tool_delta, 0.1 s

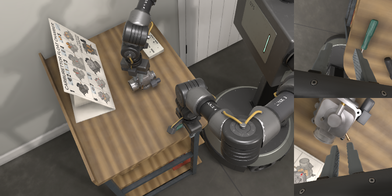R -169 1080 718, -1 100 -2, 95 0 -30, 16. L 32 1101 471, 0 100 0, -47 0 89, 40. Base. Camera 1989, -10 86 49, 99 12 0

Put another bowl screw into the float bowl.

R506500499500500495500 L500500500
